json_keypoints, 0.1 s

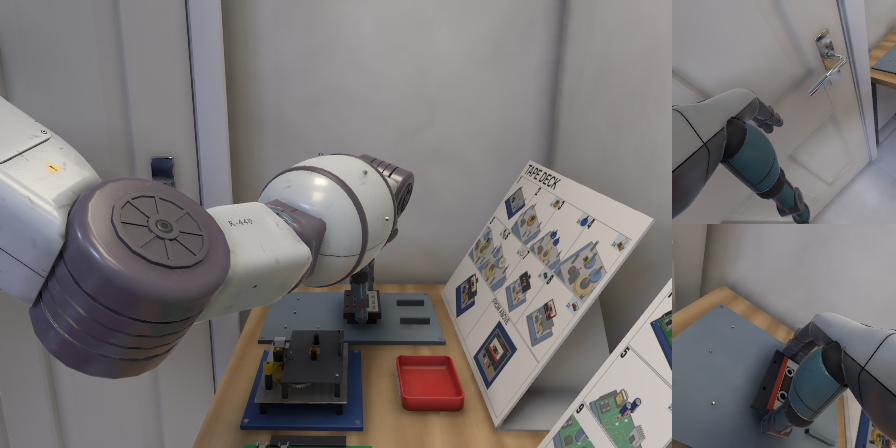R 658 -604 839, 2 1 -100, 96 29 2, 96, tips 22 -1 154, 30 116 155, 6 116 155. L 412 -63 1054, 0 0 -100, -100 0 0, 119, tips 21 13 152, 30 -130 154, 6 -130 154. Camera -201 -844 1215, 92 30 -26, 31 -95 -1
{"right": {"points": [655.3, -604.5, 959.4, 602.1, -620.7, 838.2, 713.2, -586.7, 840.6], "thumb": [21.6, -0.6, 153.5], "index": [29.7, 116.0, 155.0], "middle": [5.6, 116.1, 154.6]}, "left": {"points": [411.3, -63.1, 1174.2, 342.2, -62.9, 1054.0, 481.2, -63.0, 1054.5], "thumb": [21.4, 13.5, 151.9], "index": [29.9, -129.6, 153.6], "middle": [5.8, -130.1, 154.5]}}

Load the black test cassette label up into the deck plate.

{"right": {"points": [653.9, -604.2, 966.4, 607.9, -618.3, 845.4, 704.6, -588.6, 847.4], "thumb": [21.6, 7.8, 154.3], "index": [29.7, 110.6, 155.8], "middle": [5.7, 112.2, 154.6]}}
